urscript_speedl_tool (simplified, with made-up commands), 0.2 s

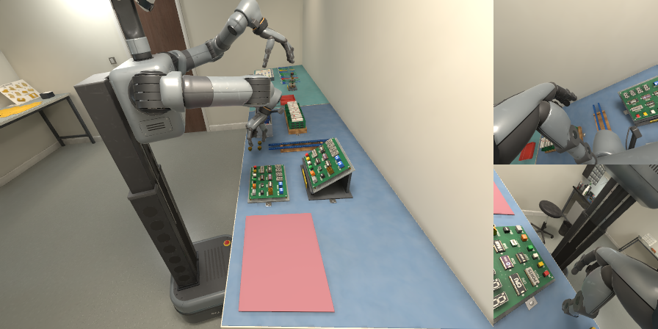R -14 519 967, 0 100 0, -94 0 -35, 32, tips 16 13 123, 27 80 125, 6 44 75, -13 40 66. L 109 187 1021, 0 100 0, -98 0 -22, 96, tips 17 13 122, 29 -106 123, 6 -107 125, -18 -107 121. Base. Camera 1509, -7 56 83, 99 12 0

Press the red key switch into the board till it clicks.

halt
